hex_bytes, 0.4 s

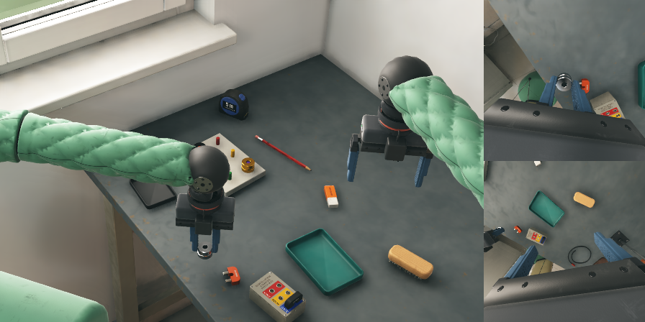R 297 978 1039, 0 100 0, 100 0 -7, 110. L -24 1216 1074, 0 100 0, 100 0 -7, 29. Camera 2103, 3 68 74, 100 -4 0

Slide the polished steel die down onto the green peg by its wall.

7FA8027FF800800800000ADC8595AD800800800FFF
